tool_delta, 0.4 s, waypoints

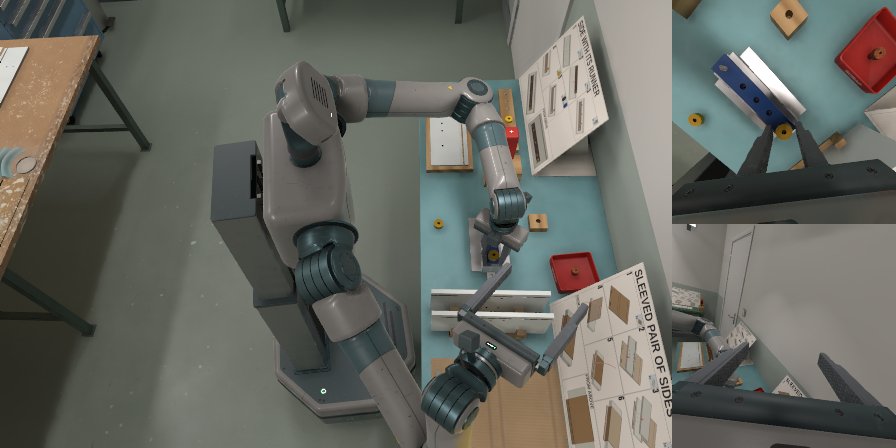R 246 884 371, 68 12 72, 73 -18 -66, 128. L 275 1374 690, 0 100 -1, 78 0 -62, 41. Base. Camera 2300, -10 85 51, 99 12 0

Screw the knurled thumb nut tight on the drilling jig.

R500500500500500500500 L500500499500500498460 B500500500
